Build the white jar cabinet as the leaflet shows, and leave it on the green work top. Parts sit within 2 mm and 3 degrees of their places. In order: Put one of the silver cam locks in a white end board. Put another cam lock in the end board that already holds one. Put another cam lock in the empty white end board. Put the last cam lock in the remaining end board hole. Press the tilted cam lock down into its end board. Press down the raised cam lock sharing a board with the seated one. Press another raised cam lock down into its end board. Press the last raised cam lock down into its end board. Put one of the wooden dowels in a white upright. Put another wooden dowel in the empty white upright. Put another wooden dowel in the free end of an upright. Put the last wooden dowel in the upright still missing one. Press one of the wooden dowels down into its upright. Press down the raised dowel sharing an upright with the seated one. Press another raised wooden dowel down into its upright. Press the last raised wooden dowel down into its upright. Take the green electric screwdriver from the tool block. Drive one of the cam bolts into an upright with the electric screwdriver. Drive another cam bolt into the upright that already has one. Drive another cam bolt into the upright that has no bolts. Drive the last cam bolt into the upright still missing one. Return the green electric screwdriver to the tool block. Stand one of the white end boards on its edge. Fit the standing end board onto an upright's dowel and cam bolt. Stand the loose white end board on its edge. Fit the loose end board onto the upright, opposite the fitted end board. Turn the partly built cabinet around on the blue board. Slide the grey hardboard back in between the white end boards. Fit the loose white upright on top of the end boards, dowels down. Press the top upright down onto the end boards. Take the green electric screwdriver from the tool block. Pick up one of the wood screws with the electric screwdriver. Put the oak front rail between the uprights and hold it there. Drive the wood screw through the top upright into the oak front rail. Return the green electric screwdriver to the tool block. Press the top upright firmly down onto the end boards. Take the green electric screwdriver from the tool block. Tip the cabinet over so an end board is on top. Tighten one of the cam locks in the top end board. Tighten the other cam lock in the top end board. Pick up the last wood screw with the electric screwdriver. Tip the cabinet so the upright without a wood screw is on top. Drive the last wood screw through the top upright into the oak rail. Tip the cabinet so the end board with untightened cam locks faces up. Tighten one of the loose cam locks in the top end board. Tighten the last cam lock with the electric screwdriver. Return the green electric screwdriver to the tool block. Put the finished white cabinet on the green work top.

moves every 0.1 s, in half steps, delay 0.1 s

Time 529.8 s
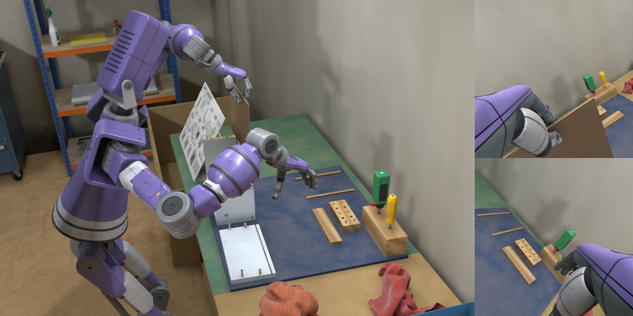C529 R529714584500600500585500553096t516487622i521606624m504606625r488607622e454695531 L493677667514598486402512487000t516454622i521443624m506444624r488446620e427641737

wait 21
Lr500504498
Lt503463475
hold
hold
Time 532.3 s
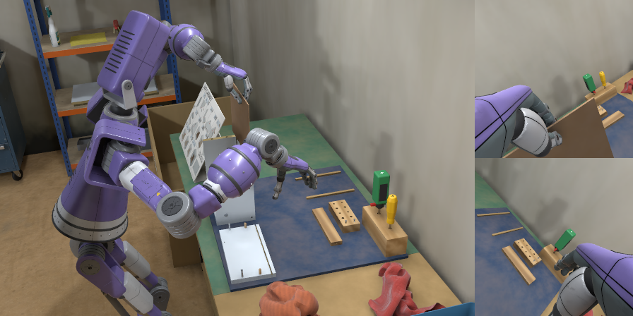C529 R529714584500600500585500553096t516487622i521606624m504606625r488607622e454695531 L493677667514598486402512487000t516454622i521443624m506444624r488446620e427641737

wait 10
L497508500503506500500
L496516499506510499500
L496520499506512499500
L497518497503510500500
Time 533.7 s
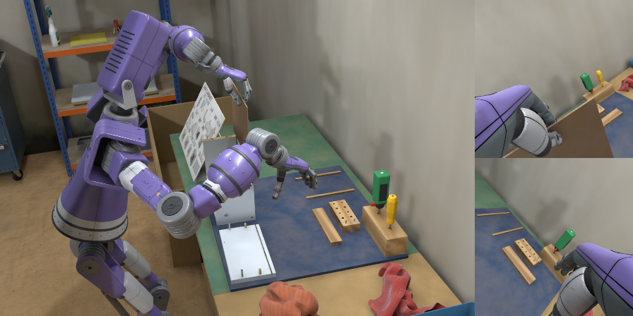C529 R529714584500600500585500553096t516487622i521606624m504606625r488607622e454695531 L493679667514598488401513492000t516454622i521443624m506444624r488446620e427642738

L498512499503506500500
L498504499
hold
hold
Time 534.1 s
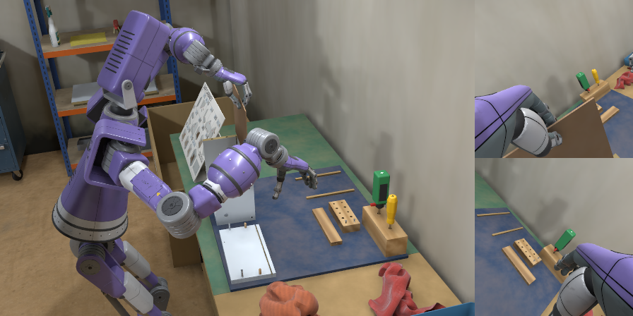C529 R529714584500600500585500553096t516487622i521606624m504606625r488607622e454695531 L492681666513598489401513496000t516454622i521443624m506444624r488446620e428643739

hold
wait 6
Lr501505498
hold
hold
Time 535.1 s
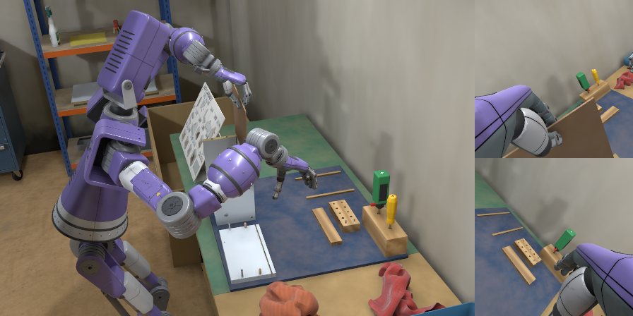C529 R529714584500600500585500553096t516487622i521606624m504606625r488607622e454695531 L492681666513598489401513496000t516454622i521443624m506444624r488446620e428643739

hold
L500500497
L500502497
L498504499
hold
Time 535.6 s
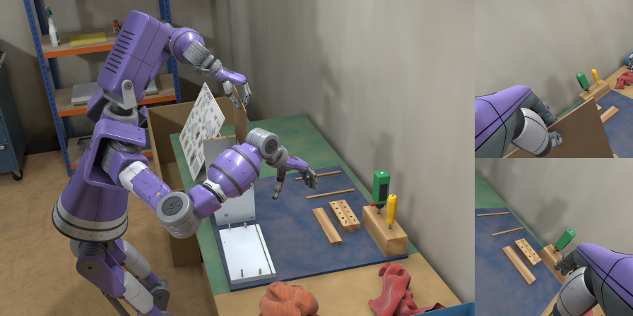C529 R529714584500600500585500553096t516487622i521606624m504606625r488607622e454695531 L492681666513598489401513496000t516454622i521443624m506444624r488447620e428643739

hold
L500500500
L500502500
L503502500
